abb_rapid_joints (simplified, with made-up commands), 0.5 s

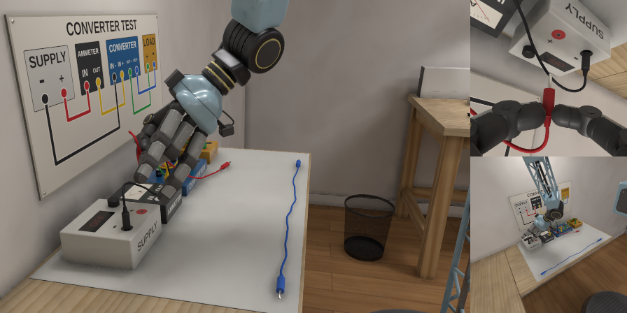R joints -54 68 -25 119 -9 -53 -68, 655 350 169, 62 39 -68, -61 78 -12, 5, tips 0 -15 159, 30 94 176, 0 13 161, -30 108 170. Torso joints 847. Camera 333 932 408, 24 -91 -35, -97 -26 0
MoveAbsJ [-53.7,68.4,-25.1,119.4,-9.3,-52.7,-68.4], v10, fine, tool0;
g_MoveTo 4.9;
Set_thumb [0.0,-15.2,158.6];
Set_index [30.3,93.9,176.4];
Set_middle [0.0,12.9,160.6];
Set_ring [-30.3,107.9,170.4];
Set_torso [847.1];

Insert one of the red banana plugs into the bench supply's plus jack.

MoveAbsJ [-44.1,75.7,-24.4,112.4,-29.2,-66.1,-67.2], v100, fine, tool0;
g_MoveTo 0.0;
Set_thumb [0.0,-1.6,150.2];
Set_index [30.3,93.4,177.1];
Set_middle [0.0,-9.2,146.3];
Set_ring [-30.3,108.6,169.6];
